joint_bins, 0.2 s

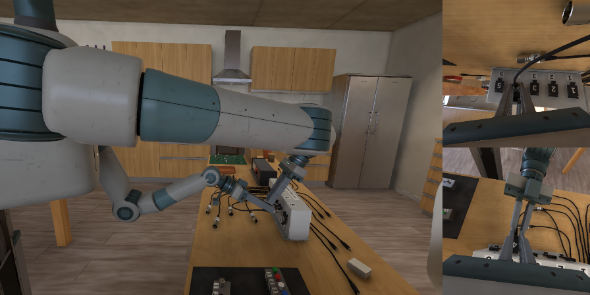R joints 83 14 -99 49 -62 90 -116, 677 -83 108, -41 26 -87, 53 85 0, 14. L joints 16 -1 -28 102 15 -55 5, 678 -81 69, 71 -54 -45, 51 83 -20, 18. Torso joints 771. Base. Camera 134 -562 453, 53 82 -21, 84 -54 3

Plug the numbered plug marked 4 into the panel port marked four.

128 128 128 128 128 128 128 20 130 127 128 124 128 130 128 0 128 128 128 128
